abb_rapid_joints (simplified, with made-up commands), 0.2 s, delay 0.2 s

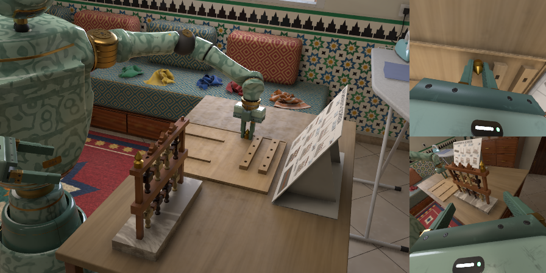R joints 88 76 -81 131 -69 27 -42, 462 -157 264, 36 88 -33, 93 -38 0, 110. L joints 85 85 -104 63 -96 75 62, 370 665 20, 0 -1 -100, 95 32 0, 21. Torso joints 280. Base. Camera 1219 -505 752, -60 66 -46, 72 69 6
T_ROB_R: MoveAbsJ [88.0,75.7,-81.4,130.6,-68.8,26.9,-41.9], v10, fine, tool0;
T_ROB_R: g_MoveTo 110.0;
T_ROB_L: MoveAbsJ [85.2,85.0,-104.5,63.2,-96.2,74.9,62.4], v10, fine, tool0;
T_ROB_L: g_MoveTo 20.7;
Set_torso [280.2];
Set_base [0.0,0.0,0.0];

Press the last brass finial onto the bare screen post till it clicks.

T_ROB_L: MoveAbsJ [89.5,88.5,-101.6,69.9,-104.0,81.5,65.6], v150, fine, tool0;
T_ROB_L: g_MoveTo 0.0;
